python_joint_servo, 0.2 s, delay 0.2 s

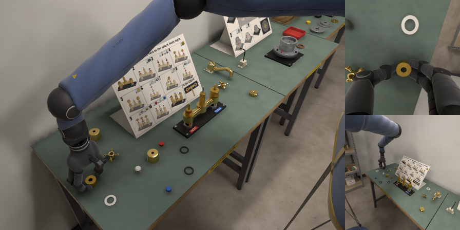R joints 84 -3 -119 64 -61 7 80, 821 164 23, 0 1 -100, 15 99 1, 28, tips 0 -25 176, 15 25 177, -15 26 178. Torso joints 899. Camera 313 507 844, 34 -64 -69, -88 -47 0
arm.servo_j([1.470, -0.059, -2.074, 1.121, -1.066, 0.116, 1.390])
arm.gripper.move(0.028)
arm.move_thumb(0.000, -0.025, 0.176)
arm.move_index(0.015, 0.025, 0.177)
arm.move_middle(-0.015, 0.026, 0.178)
torso.move(0.899)

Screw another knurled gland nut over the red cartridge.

arm.servo_j([1.516, -0.025, -2.066, 1.204, -1.082, 0.113, 1.348])
arm.gripper.move(0.013)
arm.move_thumb(0.000, -0.016, 0.173)
arm.move_index(0.015, 0.018, 0.175)
arm.move_middle(-0.015, 0.016, 0.175)
